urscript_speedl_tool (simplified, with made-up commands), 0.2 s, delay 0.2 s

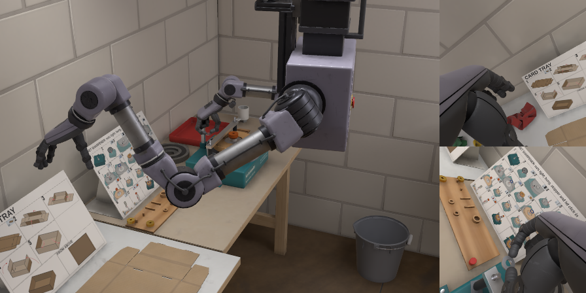R -62 985 2195, 1 100 1, -99 1 -15, 7, tips 15 30 109, 22 58 110, 5 45 64, -12 42 57, -28 39 52. L -392 675 1336, 0 100 0, 97 0 -24, 96, tips 15 12 123, 26 -105 124, 5 -106 125, -16 -106 122, -40 -102 103. Base. Camera 1202, -1 43 90, 100 1 0

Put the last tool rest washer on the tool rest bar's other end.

right: speedl(in_tool([0.000, -0.003, 0.033, -0.01, 0.02, -0.02]), a=5)
right: rq_move(255)
right: set_thumb([0.000, 0.000, 0.000])
right: set_index([0.000, 0.000, 0.000])
right: set_middle([0.000, 0.000, 0.000])
right: set_ring([0.000, 0.000, 0.000])
right: set_little([0.000, 0.000, 0.000])
left: speedl(in_tool([0.000, 0.000, 0.000, 0.00, 0.00, 0.00]), a=5)
left: rq_move(0)
left: set_thumb([0.000, 0.000, 0.000])
left: set_index([0.000, 0.000, 0.000])
left: set_middle([0.000, 0.000, 0.000])
left: set_ring([0.000, 0.000, 0.000])
left: set_little([0.000, 0.000, 0.000])
set_base([0.000, 0.000, 0.00])
